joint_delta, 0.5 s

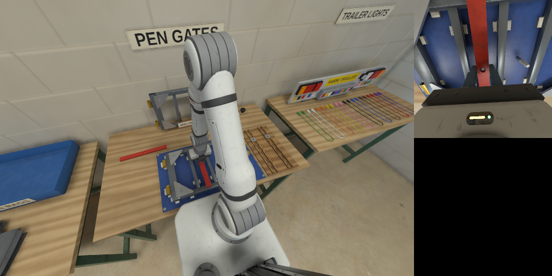R joints -6 29 141 1 9 5, 386 35 68, 0 0 -100, 1 -100 0, 28. Torso joints 599. Base. Camera -4 126 776, 60 -20 -78, -31 -95 0

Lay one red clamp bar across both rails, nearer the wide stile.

R500541496505463496473 B500500500
